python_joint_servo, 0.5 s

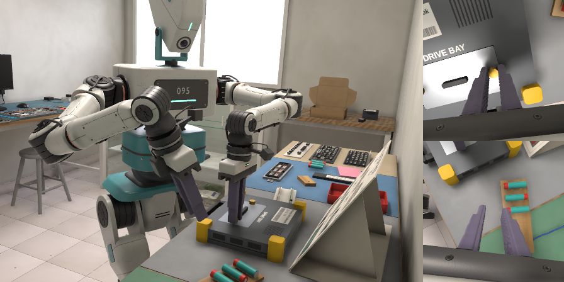R joints 68 41 -47 80 -92 99 -50, 547 -212 152, 5 42 -91, 99 -11 0, 28. L joints 88 8 -93 82 -91 86 95, 459 -21 59, 0 0 -100, 36 -93 0, 17. Torso joints 324. Base. Camera 1172 -663 492, -77 59 -23, 60 80 5
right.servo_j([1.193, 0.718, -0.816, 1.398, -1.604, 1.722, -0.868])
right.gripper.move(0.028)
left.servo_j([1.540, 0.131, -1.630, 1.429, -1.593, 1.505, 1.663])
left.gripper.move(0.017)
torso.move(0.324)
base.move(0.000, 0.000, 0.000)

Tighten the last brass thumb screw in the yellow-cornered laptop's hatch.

left.servo_j([1.543, 0.132, -1.633, 1.431, -1.591, 1.501, 0.563])
left.gripper.move(0.012)
